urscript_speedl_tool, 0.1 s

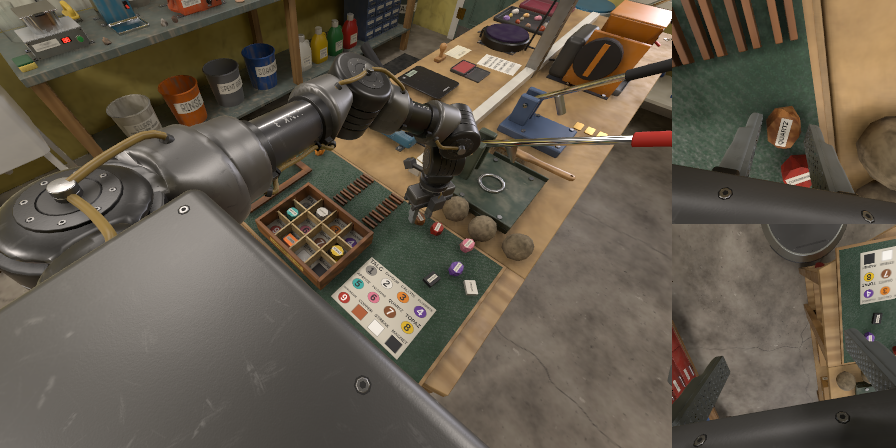R 340 271 -7, 0 100 0, -74 0 67, 110. L 234 647 477, 0 100 0, 94 0 35, 41. Base. Head 42 55. Camera 687, 0 82 57, 100 0 0

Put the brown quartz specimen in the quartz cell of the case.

speedl(in_tool([0.000, 0.000, 0.000, 0.00, 0.00, 0.00]), a=5) # right
rq_move(0) # right
speedl(in_tool([0.003, -0.001, 0.000, 0.00, 0.00, 0.00]), a=5) # left
rq_move(167) # left
set_base([0.000, 0.000, 0.00])
set_head([0.00, 0.00])
